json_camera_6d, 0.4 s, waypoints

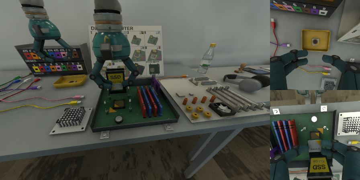R -57 -11 286, 0 83 55, -99 7 -11, 27, tips 0 -23 130, 12 22 131, -12 22 131. L -336 -130 403, -3 79 61, 98 -10 17, 33, tips 0 26 130, 12 -24 131, -12 -25 131. Base. Head -8 33. Camera 235, 0 -84 -54
{"right": {"position": [-0.057, -0.011, 0.286], "rotation": [0.131, 0.546, -0.828, -0.991, 0.074, -0.108], "gripper": 0.027, "thumb": [0.000, -0.023, 0.130], "index": [0.012, 0.022, 0.131], "middle": [-0.012, 0.022, 0.131]}, "left": {"position": [-0.336, -0.130, 0.403], "rotation": [-0.200, -0.605, 0.771, 0.979, -0.102, 0.174], "gripper": 0.033, "thumb": [0.000, 0.026, 0.130], "index": [0.012, -0.024, 0.131], "middle": [-0.012, -0.025, 0.131]}, "base": [0.000, 0.000, 0.000], "head": [-0.141, 0.575]}

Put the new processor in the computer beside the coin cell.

{"right": {"position": [-0.057, 0.000, 0.293], "rotation": [0.131, 0.547, -0.827, -0.991, 0.070, -0.111], "gripper": 0.013, "thumb": [0.000, -0.013, 0.125], "index": [0.012, 0.014, 0.128], "middle": [-0.012, 0.014, 0.128]}, "left": {"position": [-0.336, -0.131, 0.402], "rotation": [-0.202, -0.604, 0.771, 0.979, -0.102, 0.176], "gripper": 0.033, "thumb": [0.000, 0.026, 0.130], "index": [0.012, -0.024, 0.131], "middle": [-0.012, -0.024, 0.131]}, "base": [0.000, 0.000, 0.000], "head": [-0.141, 0.574]}
